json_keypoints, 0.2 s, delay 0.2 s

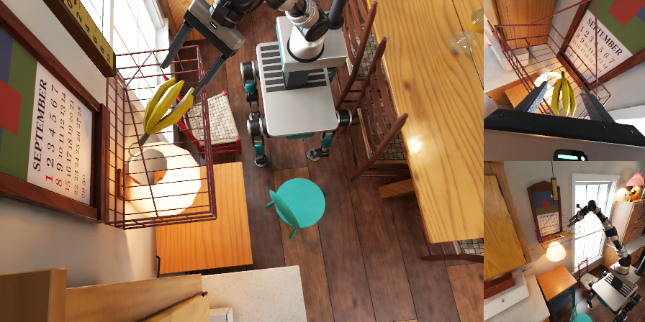R 444 -437 738, 38 -66 -65, -69 -67 28, 85. Camera 889 -313 1449, -30 -1 -95, 10 99 -4
{"arm": {"points": [398.9, -356.9, 815.3, 480.4, -401.6, 723.0, 407.7, -471.7, 752.7]}}

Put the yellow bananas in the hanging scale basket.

{"arm": {"points": [373.4, -268.6, 836.1, 456.8, -318.7, 748.3, 385.6, -387.9, 783.4]}}
